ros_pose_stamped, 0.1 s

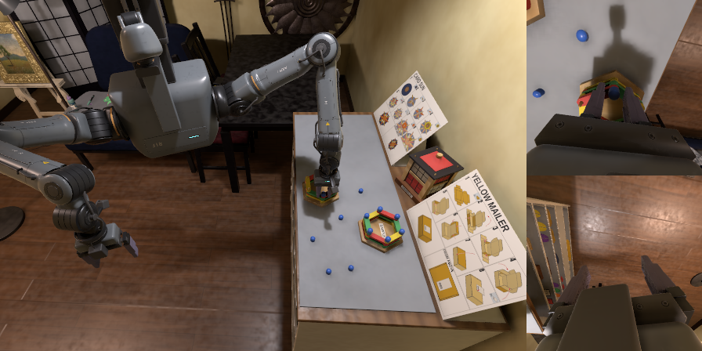R 463 -223 278, 0 0 -100, 0 -100 0, 94. L 307 512 79, 0 0 -100, -34 -94 0, 34. Base. Camera 937 105 1011, -65 16 -75, 29 96 -4
right_pose: {position: {x: 0.4633, y: -0.2226, z: 0.2779}, orientation: {x: 1.000, y: 0.000, z: 0.000, w: 0.000}}
right_gripper: {position: 0.0940}
left_pose: {position: {x: 0.3066, y: 0.5125, z: 0.0795}, orientation: {x: -0.985, y: 0.174, z: 0.001, w: 0.000}}
left_gripper: {position: 0.0340}
base: {forward: 0.0000, left: 0.0000, turn_left: 0.000}

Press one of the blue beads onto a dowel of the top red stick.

right_pose: {position: {x: 0.4632, y: -0.2226, z: 0.2776}, orientation: {x: 1.000, y: 0.000, z: 0.000, w: 0.000}}
left_pose: {position: {x: 0.3086, y: 0.5134, z: 0.0935}, orientation: {x: -0.985, y: 0.174, z: 0.001, w: 0.000}}
base: {forward: -0.0001, left: 0.0000, turn_left: 0.000}
